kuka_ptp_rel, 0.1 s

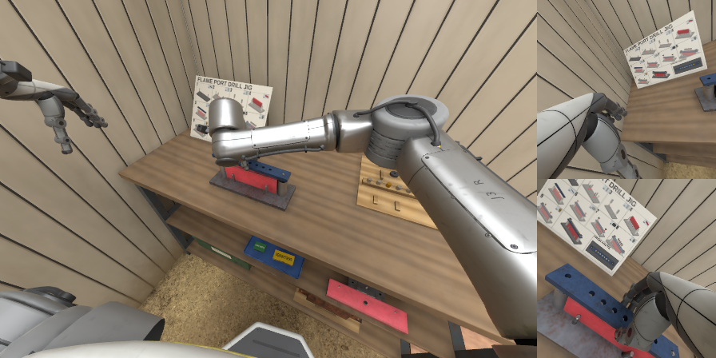R joints 98 10 -83 93 61 -94 114, 595 201 124, -1 -1 -100, 98 -18 -1, 34, tips 14 24 134, 26 75 135, 7 75 136, -11 46 60. L joints -10 81 49 130 78 -102 46, 415 562 283, 0 0 -100, -94 -35 0, 104, tips 9 10 133, 25 -112 135, 6 -113 135, -11 -113 131. Torso joints 663. Base. Camera 135 24 516, 70 17 -70, 24 -97 0

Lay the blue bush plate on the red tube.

R: PTP_REL {A1 0.27, A2 0.14, A3 0.34, A4 0.08, A5 0.27, A6 -0.25, A7 -0.15}
R: GRIP(19.1)
L: PTP_REL {A1 0.00, A2 -0.02, A3 0.05, A4 0.04, A5 0.02, A6 -0.04, A7 0.01}
